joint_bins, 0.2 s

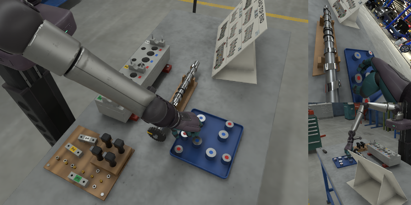R joints 29 79 35 77 1 14 -73, 641 32 894, 0 0 -100, 68 73 0, 42, tips 15 18 124, 24 76 125, 6 76 125, -10 40 66, -22 39 60. Torso joints 876. Base. Camera 764 -381 1568, -32 56 -76, 89 45 -5

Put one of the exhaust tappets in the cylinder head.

128 128 128 128 128 128 128 91 128 132 128 128 125 128 128 125 128 128 128 128 128 128 128 128 128 128 128
